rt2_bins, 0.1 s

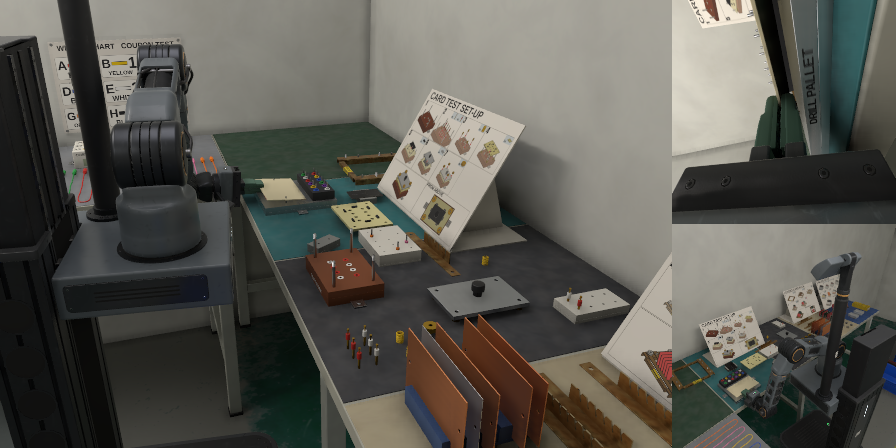R 253 456 38, 99 14 -9, -10 0 -100, 1. Base. Camera 205 -999 557, 16 90 -40, 98 -17 -1

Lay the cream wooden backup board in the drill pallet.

0 128 128 127 128 128 128 254 128 128 128
